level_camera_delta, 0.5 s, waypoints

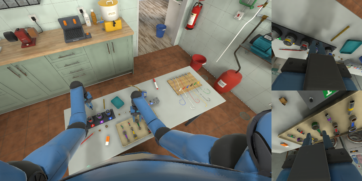R 11 850 310, 3 91 -42, 100 0 8, 40. L -367 804 406, 11 98 -15, 79 0 61, 11. Base. Camera 1725, 0 82 57, 100 0 0

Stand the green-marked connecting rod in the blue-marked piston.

R500531501498503500501 L500500500500500500490 B500500500
